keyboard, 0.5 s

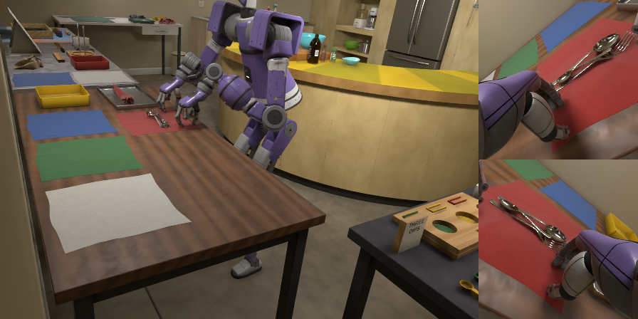R -263 512 1617, 0 100 0, -86 0 -52, 35, tips 15 22 125, 24 72 126, 7 72 125, -10 40 66. L -164 511 1446, 0 100 0, 86 0 51, 36, tips 15 -21 124, 24 -72 126, 7 -73 125, -10 -40 66. Base. Camera 1409, 3 41 91, 100 -8 0

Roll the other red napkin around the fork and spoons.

R> f6 L> f6
